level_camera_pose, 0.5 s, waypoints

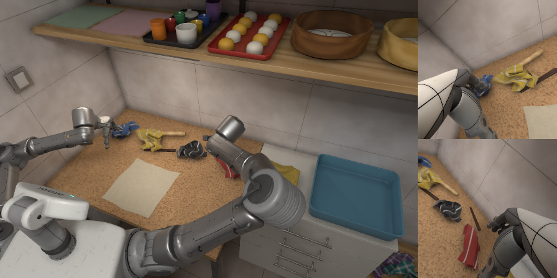R 28 768 735, 0 100 0, 3 0 100, 104, tips 9 -10 133, 25 112 135, 7 113 135, -11 113 131. L -499 804 872, 0 100 0, -2 0 -100, 104, tips 9 10 133, 25 -112 135, 6 -113 135, -11 -113 131. Base. Camera 1806, -4 69 72, 100 5 0
R507692434500600500503500600104t500500500i500500500m500500500r500500500 L375701468500600500498500400104t500500500i500500500m500500500r500500500 B500500500

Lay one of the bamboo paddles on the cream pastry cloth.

L375701468500600500498500400076i492500500m500564458r500566468
